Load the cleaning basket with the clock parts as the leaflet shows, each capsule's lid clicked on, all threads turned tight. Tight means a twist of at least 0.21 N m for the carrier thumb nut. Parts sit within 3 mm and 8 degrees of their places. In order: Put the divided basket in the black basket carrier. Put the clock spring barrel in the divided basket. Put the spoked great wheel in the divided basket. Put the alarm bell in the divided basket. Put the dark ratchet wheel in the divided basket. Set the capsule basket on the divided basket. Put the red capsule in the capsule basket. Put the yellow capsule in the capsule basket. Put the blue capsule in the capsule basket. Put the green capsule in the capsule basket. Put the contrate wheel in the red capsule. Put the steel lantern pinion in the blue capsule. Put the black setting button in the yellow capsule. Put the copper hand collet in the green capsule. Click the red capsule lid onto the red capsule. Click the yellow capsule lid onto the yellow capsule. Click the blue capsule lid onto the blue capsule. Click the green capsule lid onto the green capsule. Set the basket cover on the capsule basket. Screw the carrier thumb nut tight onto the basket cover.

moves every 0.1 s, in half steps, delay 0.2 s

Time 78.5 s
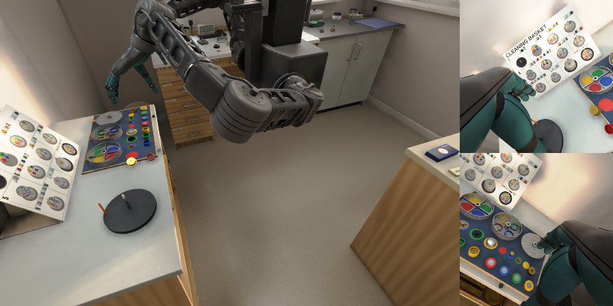C542 R405600519501600501406501467096t515488623i521606624m504606625r487607622e494545590 L426580410500600500595500532096t515512623i521394624m504394625r487393622e504562351

hold
B500500503
B500500511
B500500522
B500500534
B500500545
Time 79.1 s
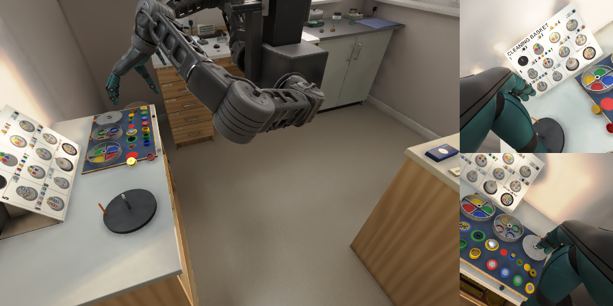C542 R404600517501600501406501465096t515488623i521606624m504606625r487607622e492545589 L427580408500600500594500534096t515512623i521394624m504394625r487393622e505562350

B500500554
B500500562
B500500569
B500500574
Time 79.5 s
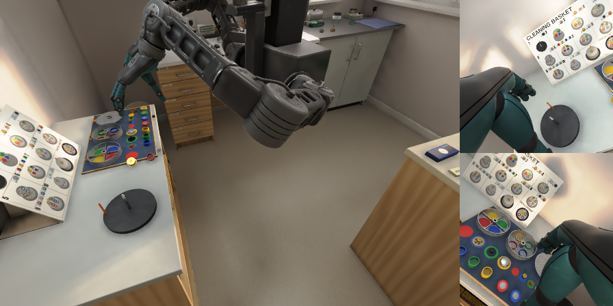C542 R399600497501600501412501453096t515488623i521606624m504606625r487607622e478544582 L437580392500600500589500546096t515512623i521394624m504394625r487393622e520562346

B500500578
B500500580
B500500580
B500500579
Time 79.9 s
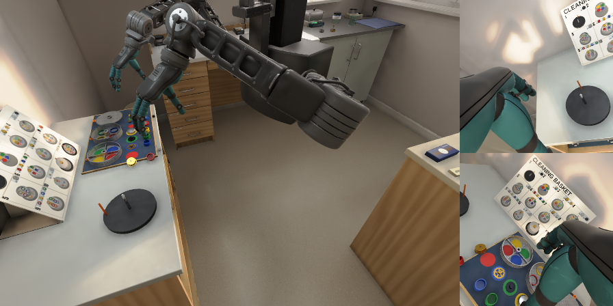C542 R397600464501600501425501434096t515488623i521606624m504606625r487607622e456544566 L457580371500600500576500565096t515512623i521394624m504394625r487393622e547563345

B500500576
B500500571
B500500564
B500500557
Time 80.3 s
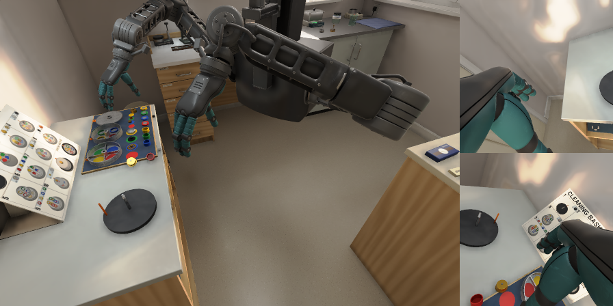C542 R402600431500600501442501419096t515488623i521606624m504606625r487607622e436544543 L482580354500600500559500581096t515512623i521394624m504394625r487393622e577563349

B500500548
B500500538
B500500527
B500500516
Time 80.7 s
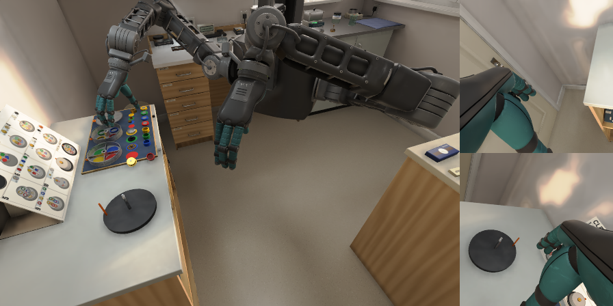C542 R410600409500600501455501410096t515488623i521606624m504606625r487607622e425544524 L501580346500600500546500589096t515512623i521394624m504394625r487393622e597563357

hold
hold
hold
hold
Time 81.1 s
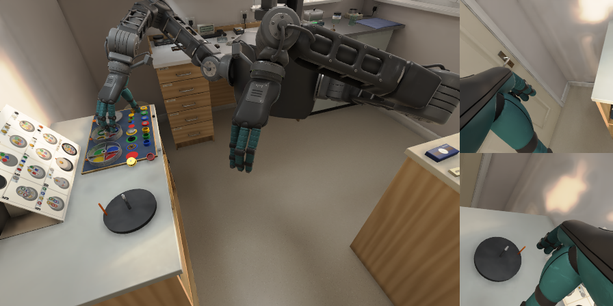C542 R412600404500600501459501409096t515488623i521606624m504606625r487607622e422544517 L506580344500600500542500591096t515512623i521394624m504394625r487393622e603562360

hold
R500498500 L500498500
R500488500e500488500 L500488500e500488500
R500474500e500474500 L500474500e500474500
R500460500e500462500 L500460500e500462500
R500450500e500458500 L500452500e498456500
